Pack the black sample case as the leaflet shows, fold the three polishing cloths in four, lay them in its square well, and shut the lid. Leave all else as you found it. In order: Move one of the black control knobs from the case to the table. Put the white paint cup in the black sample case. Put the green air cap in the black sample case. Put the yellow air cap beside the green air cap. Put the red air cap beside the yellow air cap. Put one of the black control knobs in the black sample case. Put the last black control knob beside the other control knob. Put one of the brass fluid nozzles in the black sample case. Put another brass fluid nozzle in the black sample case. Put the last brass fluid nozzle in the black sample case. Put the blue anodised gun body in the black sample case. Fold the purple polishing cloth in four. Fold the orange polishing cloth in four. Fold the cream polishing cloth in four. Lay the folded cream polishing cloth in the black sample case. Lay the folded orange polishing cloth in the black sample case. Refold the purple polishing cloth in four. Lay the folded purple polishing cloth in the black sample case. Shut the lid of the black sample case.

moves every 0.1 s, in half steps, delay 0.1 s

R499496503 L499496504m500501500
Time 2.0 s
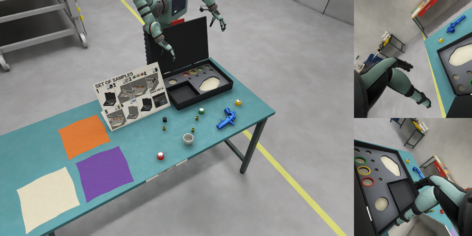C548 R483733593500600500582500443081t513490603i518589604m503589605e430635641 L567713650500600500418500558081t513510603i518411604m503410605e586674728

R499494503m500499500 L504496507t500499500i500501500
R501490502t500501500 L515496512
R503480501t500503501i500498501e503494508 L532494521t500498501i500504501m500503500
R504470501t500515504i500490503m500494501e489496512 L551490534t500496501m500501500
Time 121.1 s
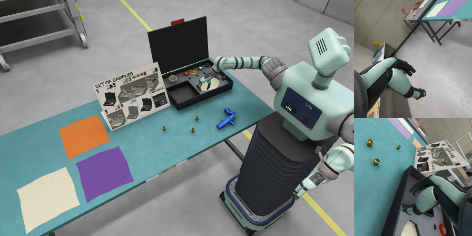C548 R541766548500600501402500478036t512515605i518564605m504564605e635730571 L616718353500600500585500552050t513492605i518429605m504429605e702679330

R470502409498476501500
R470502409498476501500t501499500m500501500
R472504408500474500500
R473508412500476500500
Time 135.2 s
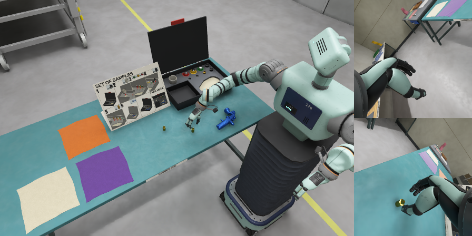C548 R522777484500600500417500444038t512514604i518565605m503564605e590746551 L616718353500600500585500552050t513492605i518429605m504429605e702679330

R503498501
R503498503
hold
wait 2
R503504501
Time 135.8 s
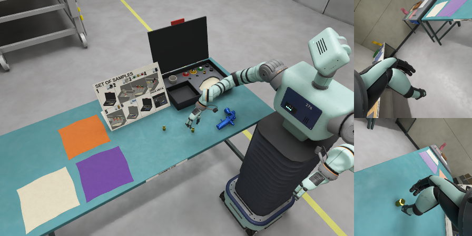C548 R523777484500600500417500444038t512514604i518565605m503564605e590746552 L616718352500600500585500552050t513492605i518429605m504429605e702679330

R503514501t500501500
R503528503t501505500i500497500m500499500
R503536503502498499500t500502500i500498500m500498500
R503530503t500504500i500498500
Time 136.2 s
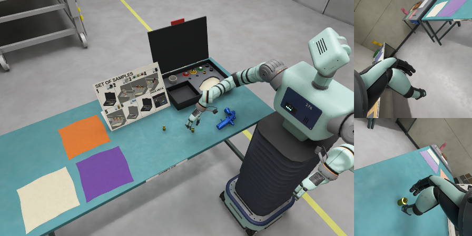C548 R523781484500600500417500444036t513515604i518564605m503564605e592747551 L616718352500600500585500552050t513492605i518429605m504429605e702679330

R503518501t500499500
hold
R503498501
hold
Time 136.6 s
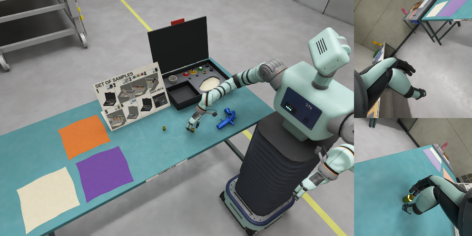C548 R523786485500600501418501443033t513517604i518562605m503563605e593748550 L616718352500600500585500552050t513492605i518429605m504429605e702679330

hold
Rt500503500i500497500m500498500
Rt500505500i500495500m500496500
Ri500495500m500496500
Rt500505500i500495500m500496500
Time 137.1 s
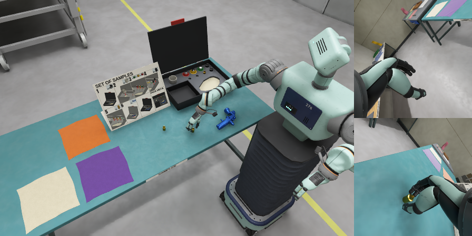C548 R523786485500600501418501443029t513518605i518560605m503561605e593748550 L616718352500600500585500552050t513492605i518429605m504429605e702679330

Rt500504500i500495500m500496500
Rt500504500i500495500m500496500
Rt500504500i500495500m500496500
Rt500504500i500495500m500496500
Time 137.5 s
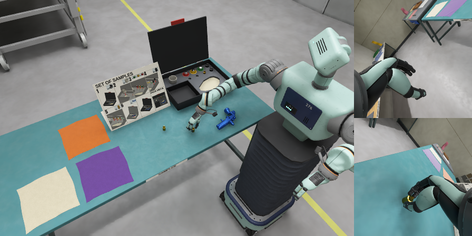C548 R523786485500600501418501443018t513524605i518553605m503555605e593748550 L616718352500600500585500552050t513492605i518429605m504429605e702679330

Rt500505500i500494500m500496500
Rt500500499i500499500m500495500
Rt500500499m500495500
Rt500506499i499495499m501500500
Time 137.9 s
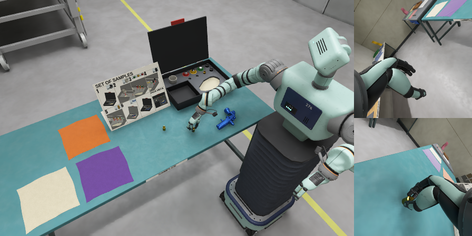C548 R523786485500600501418501443013t513525605i518550606m503551605e593748550 L616718352500600500585500552050t513492605i518429605m504429605e702679330

Rt501512498i499492498m501500499
Rt501512497
Rm500498498
R501496502
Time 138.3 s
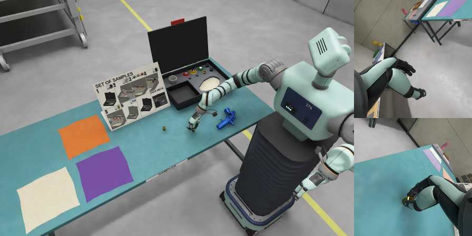C548 R523786485500600501418501443011t513527605i518549606m504552605e593748550 L616718352500600500585500552050t513492605i518429605m504429605e702679330

R502484506m500497499
R504468511i500492497
R505446522e497480522
R505426534500502500500t501510497
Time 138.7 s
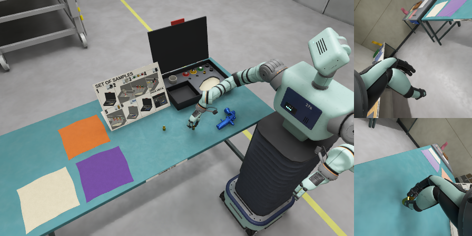C548 R523782487500600501418500443011t513527604i518549606m504552605e593747552 L616718352500600500585500552050t513492605i518429605m504429605e702679330

R508432550500506500500t501511497m500496499
R511450564500510500500t502512497i499492497
R515468577500512500500t502513496i499491497m500496498
R518480587500516500500
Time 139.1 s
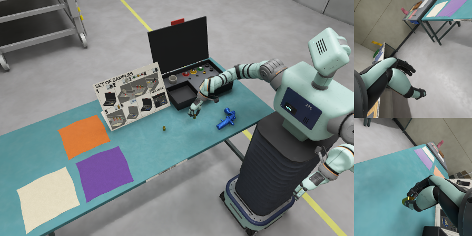C548 R525770497500600501415500447010t512527604i519548606m503551605e595739561 L616718352500600500585500552050t513492605i518429605m504429605e702679330

R518484591500518500500e561480532
R518484591500518500500e561484526
R518484591500516500500
R517484589500516500500
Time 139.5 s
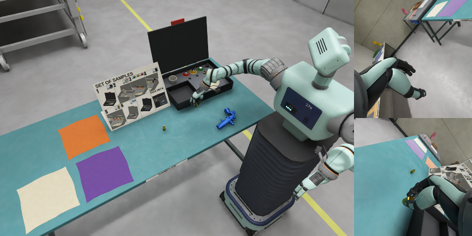C548 R528766516500600500409500458010t512527604i519548606m503551605e608734569 L616718353500600500585500552050t513492605i518429605m504429605e702679330

R515486590500518500500
R514488592502518499500
R512490593502518499500e542490507
R509494592502518499500
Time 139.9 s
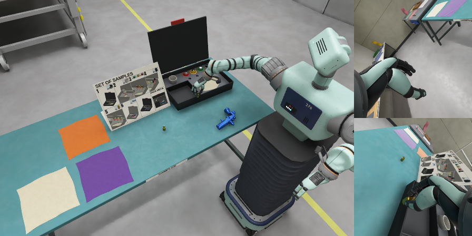C548 R531763537500600499404500470010t512527604i519548606m503552605e620729573 L616718353500600500585500552050t513492605i518429605m504429605e702679330

R507498590502518499500
R505498591501518502500
R506498593501516502500
R506498593502516499500
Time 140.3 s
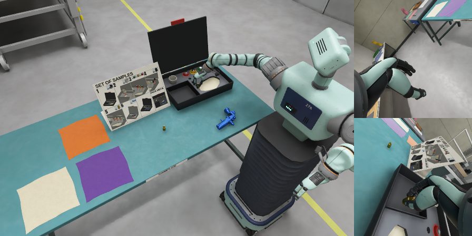C548 R532763558500600499401499484010t512527604i519548606m503552605e627727574 L616718353500600500585500552050t513492605i518429605m504429605e702679330

R507498590502518499500t503512496e506498500
R507496590502518499500
R505496591502518499500
R504498589503518501500
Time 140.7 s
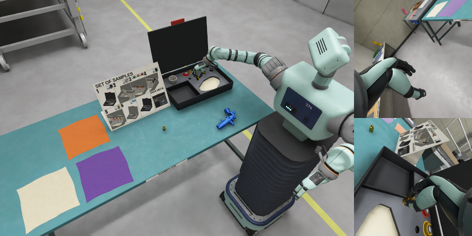C548 R534763581500600499400500498009t513528604i519548606m503552605e629726574 L616718353500600500585500552050t513492605i518429605m504429605e702679330

R504502587501516502500
R505510585502514499500
R504532575502510499500
R504550562
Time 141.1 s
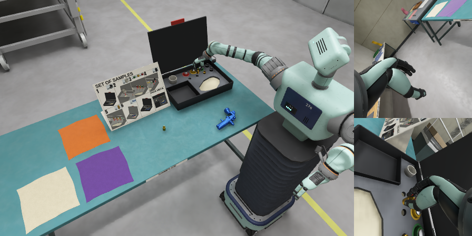C548 R535766601500600499400500510009t513528604i519548606m503552605e626725575 L616718353500600500585500552050t513492605i518429605m504429605e702679330

R503544541
R501526523
R501512508
hold
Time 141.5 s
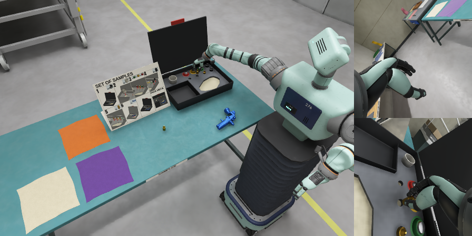C548 R535774609500600499401500511009t514528604i519548606m503552605e622728573 L616718353500600500585500552050t513492605i518429605m504429605e702679330

R501496497
hold
hold
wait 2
R499496498
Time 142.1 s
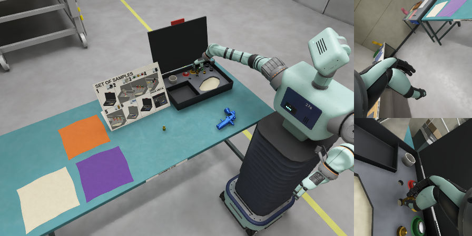C548 R535775609500600500401500511009t514528604i519548606m503552605e621729573 L616718353500600500585500552050t513492605i518429605m504429605e702679330

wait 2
Rt501511497i498491496m501495498
hold
R501498497
R503502497501500502500t502510497i499493497m500496498
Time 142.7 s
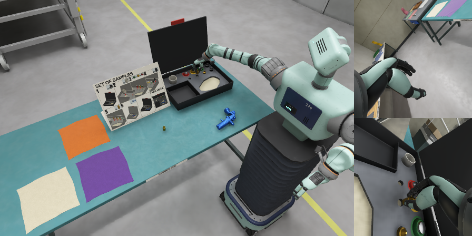C548 R535775609500600500401500511010t513527605i518547605m504551605e621729573 L616718353500600500585500552050t513492605i518429605m504429605e702679330

R503504495501500504500t502509498i500495498m500497499
R501502496499500504500
R501504496499500504500t501509497
R503506495501500504500
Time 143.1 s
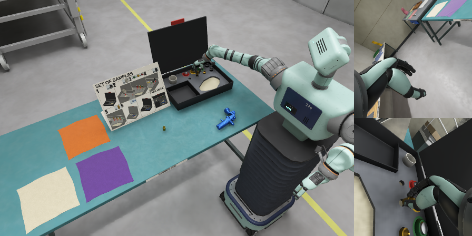C548 R535776608498600500401498511010t514527605i518547605m504551605e622730572 L616718353500600500585500552050t513492605i518429605m504429605e702679330

R501504497
R502506499
R501508497
R501508497
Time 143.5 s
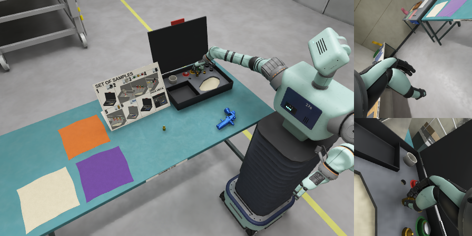C548 R535778608496600500401496511010t514527604i518547605m504551605e623732571 L616718353500600500585500552050t513492605i518429605m504429605e702679330

R502506499t500508498
R500506500
R500508500
R502504499
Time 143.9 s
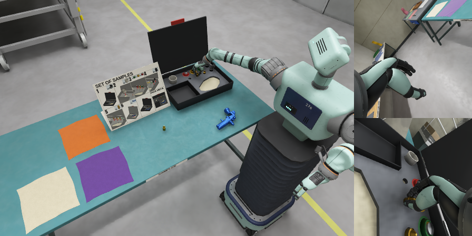C548 R535781608496600500401496511010t514527604i518547605m504551605e622733571 L616718353500600500585500552050t513492605i518429605m504429605e702679330

hold
hold
R499498498t500506499i499496499m500497499
Rt500502500i500499500m500499500
Rt500499500i500501500m500501500
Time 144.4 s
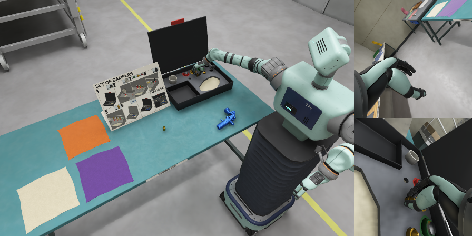C548 R535782608496600500401496511010t514526605i518547605m503551605e622733570 L616718353500600500585500552050t513492605i518429605m504429605e702679330

Rt500499500i500501500m500502500
Rt500498500i500502500m500502500
Rt500498500i500503500m500503500
R502496499t500495500i500507500m500505500
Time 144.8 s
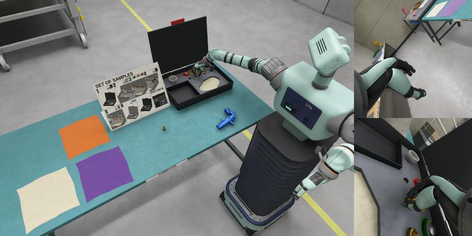C548 R535782608496600500401496511015t513524605i518549605m503553605e622733570 L616718353500600500585500552050t513492605i518429605m504429605e702679330

Rt500497500i500507500m500504500
Rm500502500
Ri500503500
hold
Rt499500500
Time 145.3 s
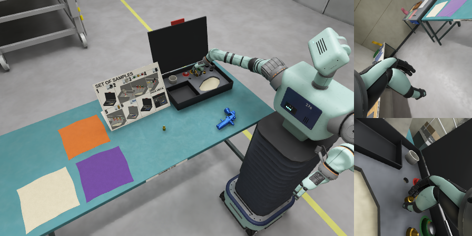C548 R535782608496600500401496511023t513521605i518557605m503558605e622733570 L616718353500600500585500552050t513492605i518429605m504429605e702679330

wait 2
R502482499
R501466496t500499500i499501500m500501500
R497448484e511486507
R494436470500496500500t500498500i500502500m500502500
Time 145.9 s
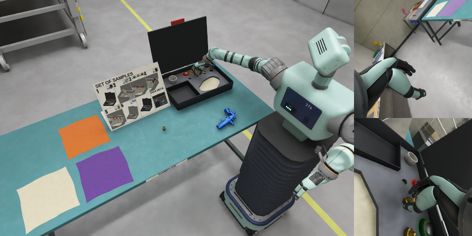C548 R535778608496600500401496511024t512521605i518558605m503558605e623732571 L616718353500600500585500552050t513492605i518429605m504429605e702679330

R490444444499492498500t500497500i500503500m500503500
R485458423499492496500t500498500i500501500m500502500
R484464415498490494500t500496500i500504500m500504500
R482470413499490496500
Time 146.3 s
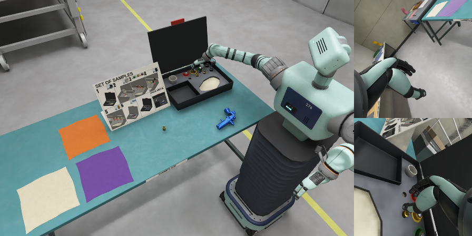C548 R533768599497600501400497507029t512519605i518560605m503560605e626728573 L616718353500600500585500552050t513492605i518429605m504429605e702679330

R477480413499490498500
R470490411497490499500
R469496411497492499500
R469498411498492501500t500499500m500501500e469510496
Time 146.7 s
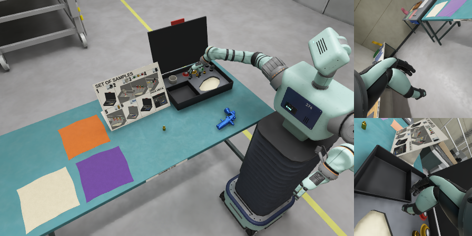C548 R528763577499600500400499499035t512516605i518564605m503563605e624726575 L616718353500600500585500552050t513492605i518429605m504429605e702679330

R470498411498492501500e464514493
R471498413498492501500e460510492
R469496413500490500500e455508492
R469496413500490500500i500501500
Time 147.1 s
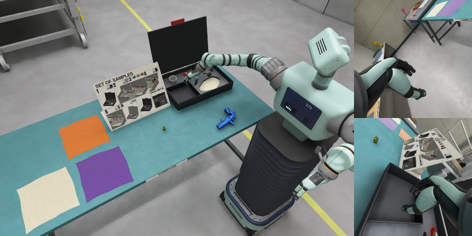C548 R521763557500600500400500493036t512515605i518564605m503564605e616728573 L616718353500600500585500552050t513492605i518429605m504429605e702679330

R471498413498492501500
R469498413498492501500
R462498418500492500500
R455500422498494501500
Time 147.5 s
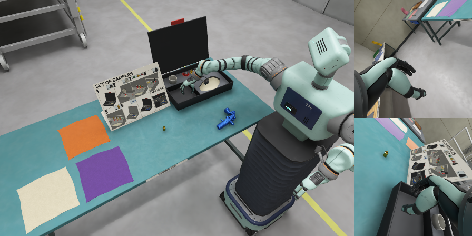C548 R514763537500600500401500487037t512515605i518564605m503564605e604729570 L616718353500600500585500552050t513492605i518429605m504429605e702679330

R446502427498494501500e431516462
R440504433500494500500e429518456
R438504434498494501500e429514452
R438504434499494503500e434514446
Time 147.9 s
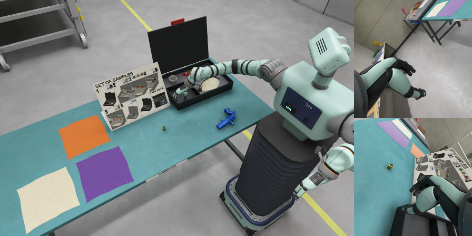C548 R504764523500600500402500483037t512515605i518564605m503564605e588731562 L616718353500600500585500552050t513492605i518429605m504429605e702679330

R438504434e436514441
R440506433499496503500e437512437
R440508433498494501500e442510433
R444512434500494500500e447510429
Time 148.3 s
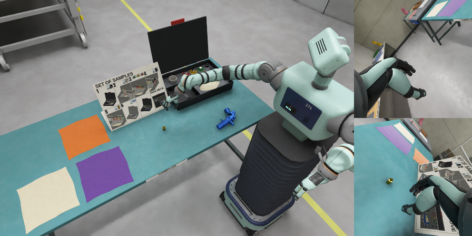C548 R488766506500600500402500479037t512515605i518564605m503564605e573734549 L616718353500600500585500552050t513492605i518429605m504429605e702679330

R464530436
R484546440
R496538455
R501524472499500503500
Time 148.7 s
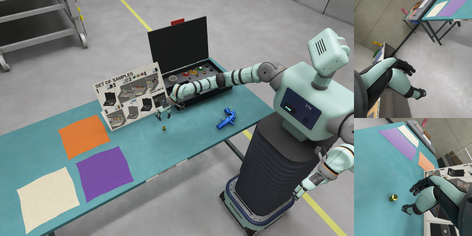C548 R479773491501600500403501476037t512515605i518564605m503564605e564737535 L615718352500600500585500552050t513492605i518429605m504429605e702679330

R503512489
R501502497
hold
hold
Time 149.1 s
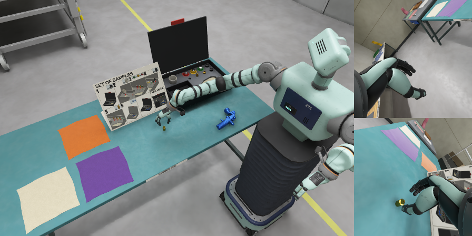C548 R479777487500600500403500476037t512515605i518564605m503564605e564739532 L616718353500600500585500552050t513492605i518429605m504429605e702679330

hold
hold
R503496503
hold
R503498501
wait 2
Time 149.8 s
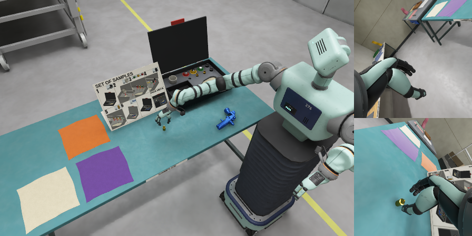C548 R479777488500600500403500476037t512515605i518564605m503564605e564739533 L616718353500600500585500552050t513492605i518429605m504429605e702679330

R503504501
R503512501t501501500i500498500m500499500
R504528501
R504538499t500502500i500499500
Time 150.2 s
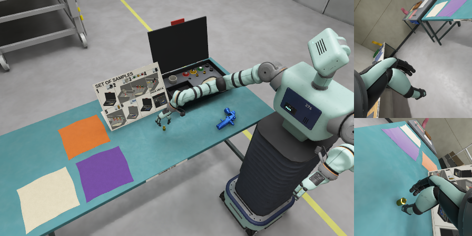C548 R479779488500600500403500476037t512515605i518564605m503564605e565739532 L616718353500600500585500552050t513492605i518429605m504429605e702679330

R504532499t500501500i500499500m500499500
R503518501
R503506501
hold
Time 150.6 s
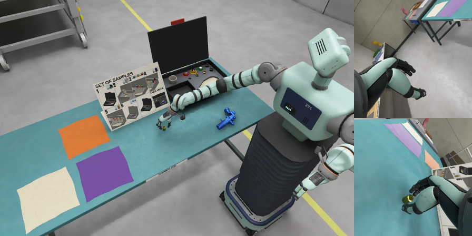C548 R479786488500600500403500476034t513516605i518562605m503563605e566742531 L616718353500600500585500552050t513492605i518429605m504429605e702679330

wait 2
Rt500506500i500495500m500495500
hold
Rt500506500i500494500m500495500
Rt500506500i500494500m500495500
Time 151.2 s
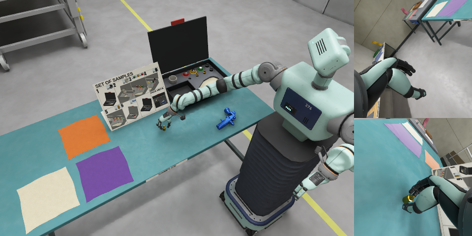C548 R479786488500600500403500476026t513520605i518559606m503559605e566742531 L616718353500600500585500552050t513492605i518429605m504429605e702679330

Rt500505500i500494500m500495500
Rt500506500i500494500m500495500
Rt500506500i500494500m500495500
Rt500501500i500499500m500495500
